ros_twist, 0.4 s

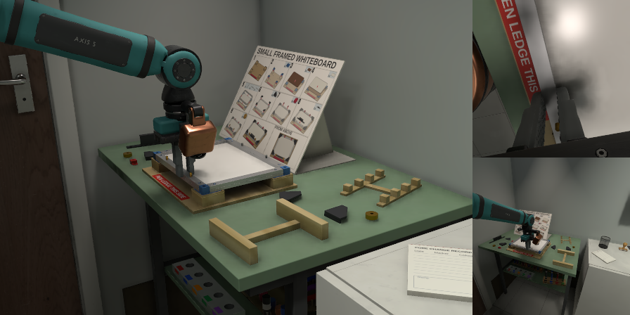R 587 -92 853, 0 0 -100, 100 -10 0, 15. Base. Camera 58 -1116 1258, 52 80 -32, 83 -56 -5

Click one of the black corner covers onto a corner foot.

twist: {linear: {x: 0.000, y: -0.001, z: 0.022}, angular: {x: 0.01, y: 0.00, z: 0.00}}
gripper: {position: 0.058}
cmd_vel: {linear: {x: 0.000, y: 0.000}, angular: {z: 0.000}}
